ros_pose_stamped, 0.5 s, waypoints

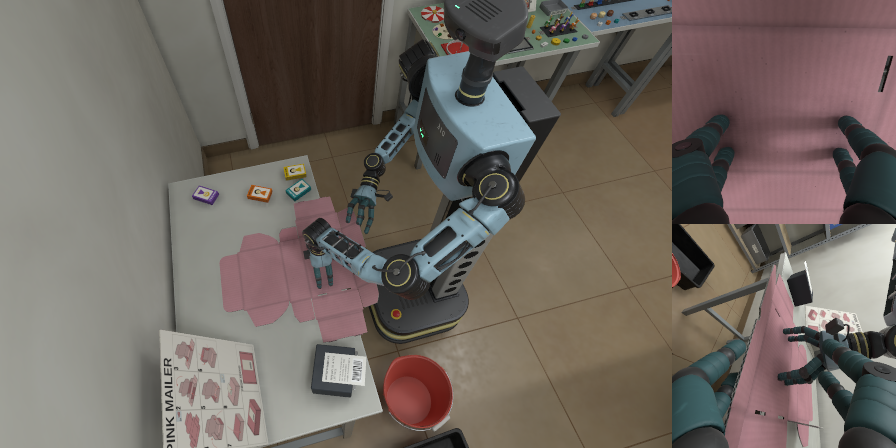R 299 -16 872, 51 81 -28, 37 8 92, 72, tips 18 -44 131, 19 44 131, -19 44 131, -19 -52 130. L 450 75 815, 0 0 -100, 3 100 0, 104, tips 19 60 131, 19 -61 131, -19 -61 131, -19 60 131. Base. Camera 542 646 2016, -13 -51 -85, -97 26 -1
right_pose: {position: {x: 0.2991, y: -0.0164, z: 0.8724}, orientation: {x: 0.326, y: 0.729, z: 0.595, w: 0.086}}
right_gripper: {position: 0.0719}
right_thumb: {thumb_x: 0.0184, thumb_y: -0.0442, thumb_z: 0.1311}
right_index: {index_x: 0.0186, index_y: 0.0438, index_z: 0.1308}
right_middle: {middle_x: -0.0186, middle_y: 0.0438, middle_z: 0.1308}
right_ring: {ring_x: -0.0186, ring_y: -0.0517, ring_z: 0.1301}
left_pose: {position: {x: 0.4503, y: 0.0751, z: 0.8151}, orientation: {x: 0.017, y: 1.000, z: 0.001, w: 0.001}}
left_gripper: {position: 0.1044}
left_thumb: {thumb_x: 0.0186, thumb_y: 0.0600, thumb_z: 0.1312}
left_index: {index_x: 0.0186, index_y: -0.0606, index_z: 0.1311}
left_middle: {middle_x: -0.0186, middle_y: -0.0606, middle_z: 0.1310}
left_ring: {ring_x: -0.0186, ring_y: 0.0603, ring_z: 0.1313}
base: {forward: 0.0000, left: 0.0000, turn_left: 0.000}

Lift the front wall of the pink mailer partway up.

right_pose: {position: {x: 0.3538, y: -0.0158, z: 0.8976}, orientation: {x: 0.346, y: 0.766, z: 0.538, w: -0.056}}
right_thumb: {thumb_x: 0.0184, thumb_y: -0.0439, thumb_z: 0.1311}
right_index: {index_x: 0.0186, index_y: 0.0441, index_z: 0.1308}
right_middle: {middle_x: -0.0186, middle_y: 0.0441, middle_z: 0.1308}
right_ring: {ring_x: -0.0186, ring_y: -0.0359, ring_z: 0.1309}
left_pose: {position: {x: 0.4493, y: 0.0756, z: 0.8059}, orientation: {x: 0.017, y: 1.000, z: -0.001, w: 0.000}}
left_gripper: {position: 0.1045}
left_thumb: {thumb_x: 0.0186, thumb_y: 0.0598, thumb_z: 0.1313}
left_index: {index_x: 0.0186, index_y: -0.0621, index_z: 0.1310}
left_middle: {middle_x: -0.0186, middle_y: -0.0585, middle_z: 0.1317}
left_ring: {ring_x: -0.0186, ring_y: 0.0563, ring_z: 0.1313}
base: {forward: -0.0001, left: 0.0000, turn_left: 0.000}
